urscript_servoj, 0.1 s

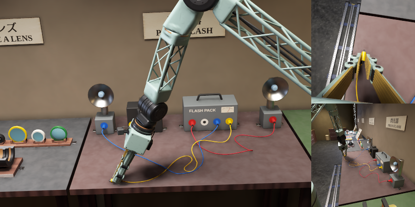R joints 24 49 111 -62 -12 -140, 842 -290 28, 45 0 -89, 0 -100 0, 14. Torso joints 162. Camera 642 1063 962, 2 -91 -42, -100 -1 -4
servoj([0.4133, 0.8618, 1.9429, -1.0825, -0.2062, -2.4385])
rq_move(235)
set_torso([0.162])

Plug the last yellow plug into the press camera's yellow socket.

servoj([0.4154, 0.8500, 1.9503, -1.0688, -0.2103, -2.4540])
rq_move(243)
